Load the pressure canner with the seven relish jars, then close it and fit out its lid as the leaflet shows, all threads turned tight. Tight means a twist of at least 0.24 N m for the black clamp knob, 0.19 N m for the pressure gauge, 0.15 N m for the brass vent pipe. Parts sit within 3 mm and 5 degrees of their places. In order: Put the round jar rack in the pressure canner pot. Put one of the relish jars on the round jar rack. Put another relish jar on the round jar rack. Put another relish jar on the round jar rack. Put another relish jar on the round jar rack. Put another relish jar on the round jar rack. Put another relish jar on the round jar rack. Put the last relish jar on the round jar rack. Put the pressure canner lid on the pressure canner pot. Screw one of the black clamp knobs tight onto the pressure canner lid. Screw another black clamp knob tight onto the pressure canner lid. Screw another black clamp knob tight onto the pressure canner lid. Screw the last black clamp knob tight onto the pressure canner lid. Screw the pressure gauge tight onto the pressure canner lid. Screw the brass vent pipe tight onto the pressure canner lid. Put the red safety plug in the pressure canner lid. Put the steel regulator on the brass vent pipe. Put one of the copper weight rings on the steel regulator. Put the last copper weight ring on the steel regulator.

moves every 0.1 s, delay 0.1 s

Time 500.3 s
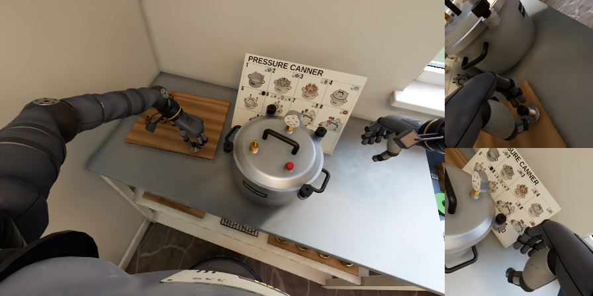C557 R598611325500600500492500600034t516522624i521571625m504572625r487572621l472574609e617606237 L475667367500600500405500530021t516470623i523433625m506434624r490460566l479460559e418580319 E512557

Lt500496500i500506500m500505500
Lt500495500i500507500m500506500
Lt500496500i500507500m500505500
Lt500496500i500507500m500505500
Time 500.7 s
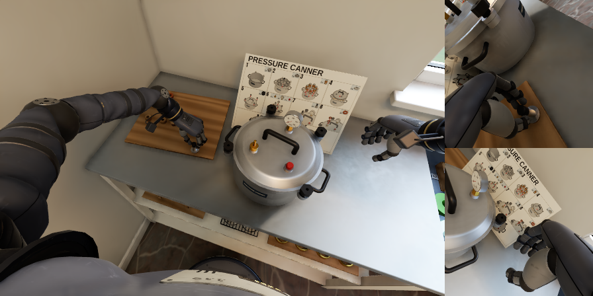C557 R598611325500600500492500600034t516522624i521571625m504572625r487572621l472574609e617606237 L475667367500600500405500530016t515469624i523438626m506438626r490460566l479460559e418580319 E512557

Lt500501500i500502499m500506500
Lm500506500
Lt500494499i499505499m500501499r500500499
Lt501486496i499508498m500502497r500500497l500500498
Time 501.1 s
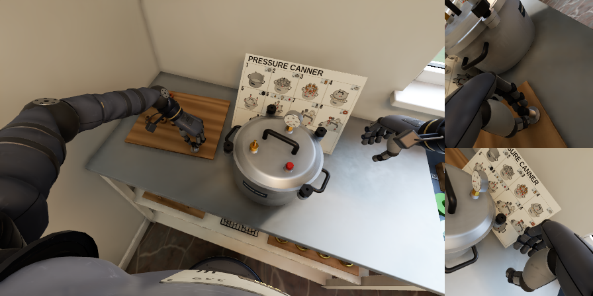C557 R598611325500600500492500600034t516522624i521571625m504572625r487572621l472574609e617606237 L475667367500600500405500530012t515470625i524442625m506444626r490460566l479460559e418580319 E512557

L500499499t501483495i499509498m500503497
L503491499t502485495m500505497r500500497l500500497e498492503
L508480499500501500500t502486496i498509497r500500497
L519466497500503500500r500500497l501499498
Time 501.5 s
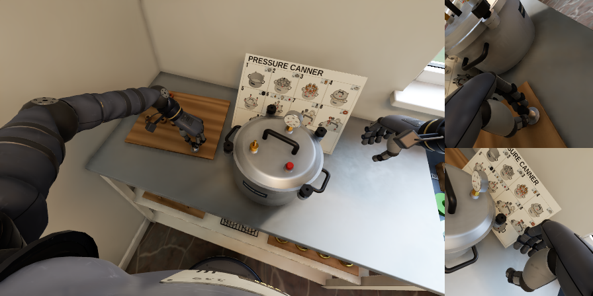C557 R598611325500600500492500600034t516522624i521571625m504572625r487572621l472574609e617606237 L476666366500600500405500530009t514467624i525442626m507443625r490460563l479460557e417579319 E512557

L529456495500504500500i497510496r500500497l501499498
L535448495500505500500e504471511
L537445494500505500500t503484495i498510496m499506497r500499497l500500498
L538444493499505500500t503482494i498511496m499507497l500500498
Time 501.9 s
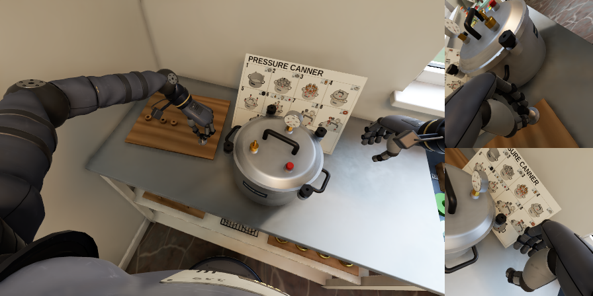C557 R598611325500600500492500600034t516522624i521571625m504572625r487572621l472574609e617606237 L486648365500600501406500535009t514467624i524443626m507443625r490460560l479459554e417569323 E512557

L538445492499505500500t503481494r500499498l500500498
L539448487500506500500r500499498l500499498e517475510
L540451480500506500500i497512496e517474509
L541457471500507500500t504482494r499499499e517476507
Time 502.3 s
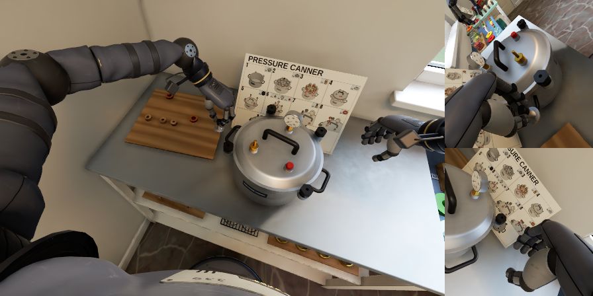C557 R598611325500600500492500600034t516522624i521571625m504572625r487572621l472574609e617606237 L503625361500600500409500542008t514467624i525442626m506443625r490459557l479459552e423558327 E512557

L542463464500507500500e520480507
L539469462500507499500e520484506
L533477464499506500500e518488505
L523492476500504500500i496513495r500499499e514495503
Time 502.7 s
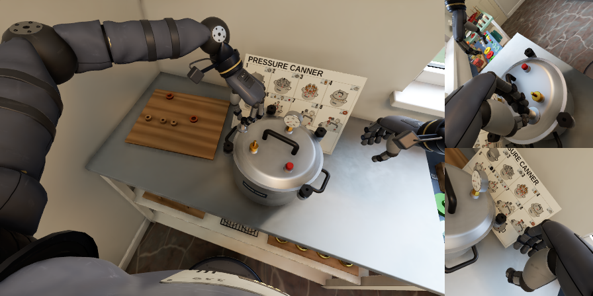C557 R598611325500600500492500600034t516522624i521571625m504572625r487572621l472574609e617606237 L520609348500600501414500551008t515466624i525442627m506444625r490458556l478458551e430549330 E512557

L512507487500502499500e509502502
L504510495499501499500
hold
hold
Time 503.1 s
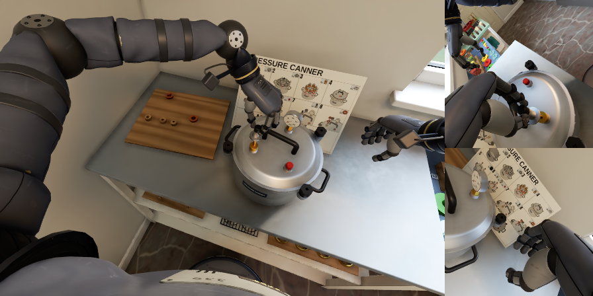C557 R598611325500600500492500600034t516522624i521571625m504572625r487572621l472574609e617606237 L527609340500600500416500555009t515467624i524442627m506444625r490457556l478458551e435548331 E512557

hold
hold
L500506499
L501513499
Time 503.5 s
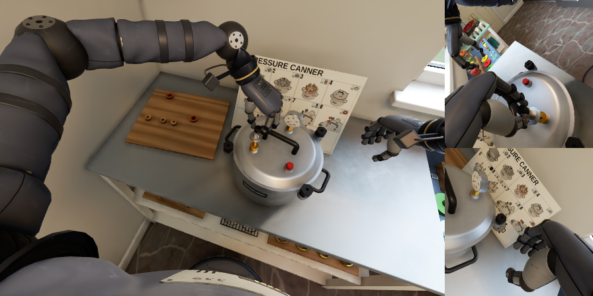C557 R598611325500600500492500600034t516522624i521571625m504572625r487572621l472574609e617606237 L527609340500600500416500555009t515467624i524442627m506444625r490457556l478458551e435549331 E512557

L500516499
L500514499
L500513499
L500511500t502482494m500505498
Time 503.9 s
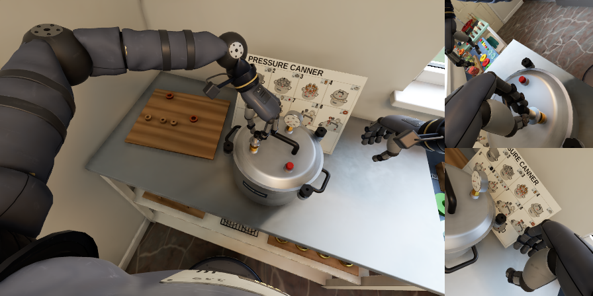C557 R598611325500600500492500600034t516522624i521571625m504572625r487572621l472574609e617606237 L527615340500600500416500555009t515467624i524442627m506444625r490457556l478458551e435553331 E512557

L500507500
hold
hold
Lt502487496i498511496m500504498
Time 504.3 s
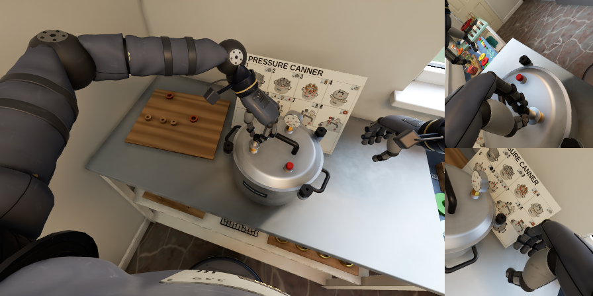C557 R598611325500600500492500600034t516522624i521571625m504572625r487572621l472574609e617606237 L527618340500600500416500555009t515466624i524442627m506444625r490457556l478458551e436554331 E512557

Lt501495499i499504499m500501500
Lt500501500i500499500m500499500
Lt500502500i500498500m500498500
Lt500503500i499497500m500496500
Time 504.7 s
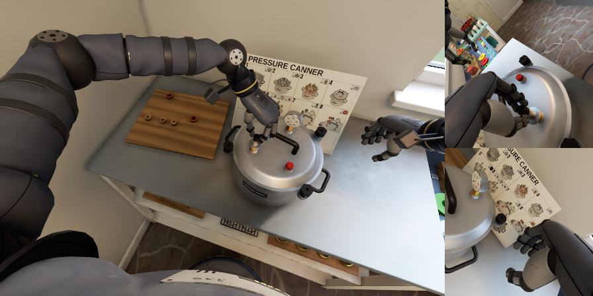C557 R598611325500600500492500600034t516522624i521571625m504572625r487572621l472574609e617606237 L527618340500600500416500555011t515468625i524440627m506443625r490457556l478458551e436554331 E512557

Lt500504500i499496500m500495500
Lt500511500i499487499m500488500r500500503l500501504
Lt500515500i500484499m500483501r500501503l500501503
Lt500510500r500502507l501502506
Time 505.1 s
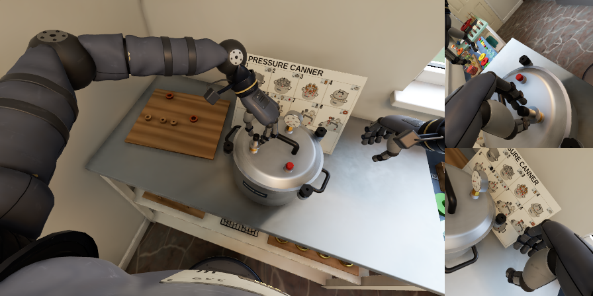C557 R598611325500600500492500600034t516522624i521571625m504572625r487572621l472574609e617606237 L527618340500600500416500555023t515474625i523435627m506436625r490458556l478459552e436554331 E512557

Lm500493500r500501504l500501503
Lr500500504l500500503
Lr500500502l500500502
Li500501500r500500502l501501502
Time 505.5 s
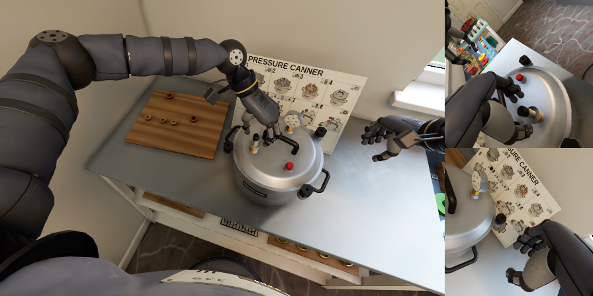C557 R598611325500600500492500600034t516522624i521571625m504572625r487572621l472574609e617606237 L527618340500600500416500555046t514484625i523422626m506423625r490459564l478460558e436554331 E512557

Lr500500502l501500501
L499498500r500500502l501500501
L499490500
L499482502500499500500r500501501
L496479509500493500500e495487500
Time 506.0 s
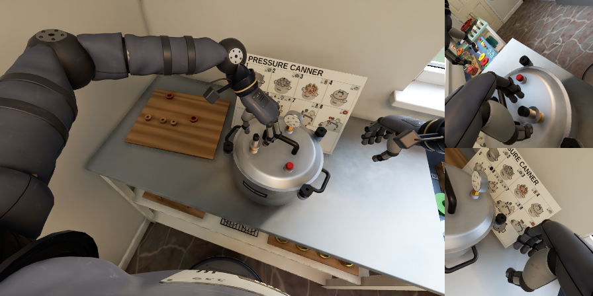C557 R598611325500600500492500600034t516522624i521571625m504572625r487572621l472574609e617606237 L527616340500600500416500555045t514484625i523423626m506423625r490459566l479461559e435553331 E512557

L492482518499487500500e490485499
L488494528500480500500
L485508536500474500500
L482515542500471500500
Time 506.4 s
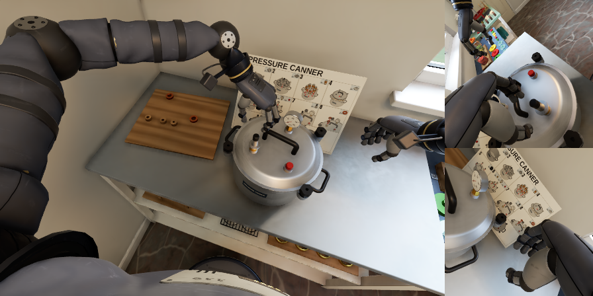C557 R598611325500600500492500600034t516522624i521571625m504572625r487572621l472574609e617606237 L523610349500600500406500535045t514484625i523423626m506423625r490460566l479461559e429548330 E512557

L480519543500469500500
L478521541501468500500e487496497
L475524539501467500500
L472528537501468500500
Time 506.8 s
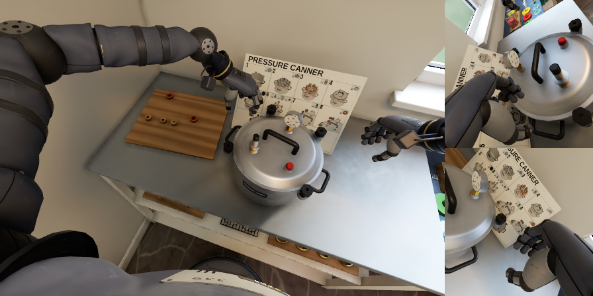C557 R598611325500600500492500600034t516522624i521571625m504572625r487572621l472574609e617606236 L516618365500600499400500495045t514484625i523423626m506423625r490460566l479461559e425549328 E512557

L469532535500468500500
L466536533500468500500e498496500
L464538531501468500500e501499501
Re500502502 L464539530501468501500e501512500
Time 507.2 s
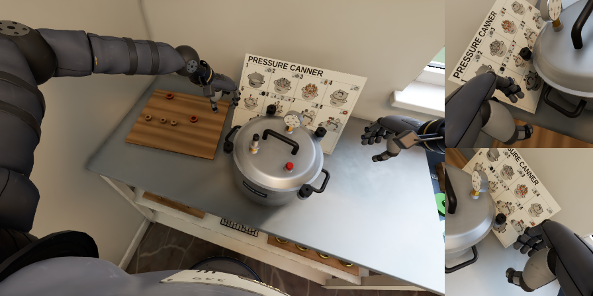C557 R598611325500600500492500600034t516522624i521571625m504572625r487572621l472574609e617607237 L501633381501600500416500445045t514484625i523423626m506423625r490460566l479461559e423549328 E512557

L465540530500467501500e499527498
L464539531500467500500
L463540530501468500500
L466537528501470501500
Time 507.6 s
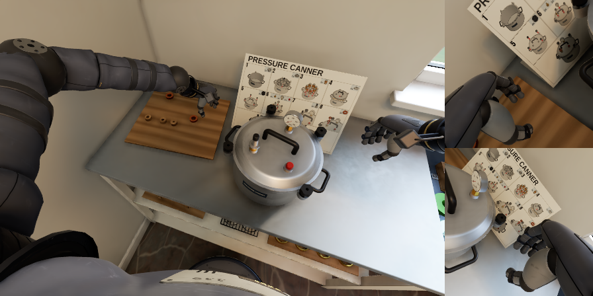C557 R598611325500600500492500600034t516522624i521571625m504572625r487572621l472574609e617606237 L487647393501600499446500416045t514484625i523423626m506423625r490460566l479461559e422557327 E512557

L470533525500472501500
L476527521500477501500
L481523517501482501500
L487517511501488501500
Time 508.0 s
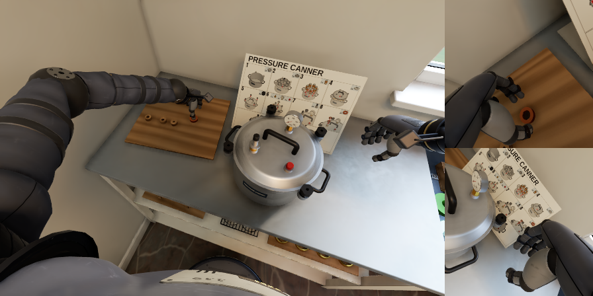C557 R598611325500600500492500600034t516522624i521571625m504572625r487572621l472574609e617606237 L473662404500600499486499401045t514484625i523423626m506423625r490460566l479461559e429571326 E512557

L492512506500492500500
L497506503
hold
L500500500
